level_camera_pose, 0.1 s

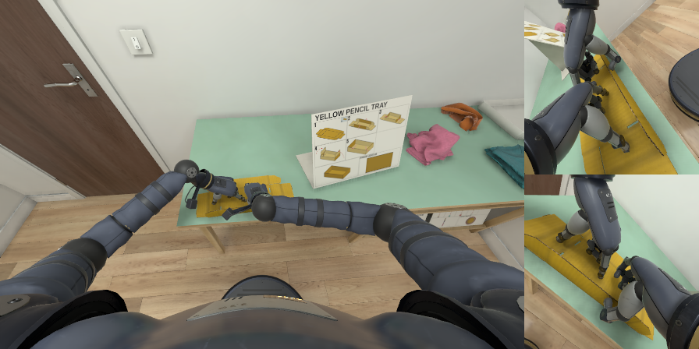R -39 649 326, -2 100 7, -27 -7 96, 29, tips 17 17 107, 16 77 108, 6 44 74, -10 40 66, -21 39 60. L -129 664 338, -1 100 1, -100 -1 -9, 73, tips 15 13 123, 15 -107 123, 6 -43 75, -10 -40 66, -22 -39 60. Base. Head 0 55. Camera 675, 0 82 58, 100 0 0
R490662331498600507473493596029t500500500i500500500m500500500r500500500l500500500 L468666335499600501400499491073t500500500i500500500m500500500r500500500l500500500 B500500500 E500500

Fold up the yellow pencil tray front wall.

R490663335498600507473493596027t499500499i500500501m500500499 L467669334497600500400497492059t499497501i502508503 E499500
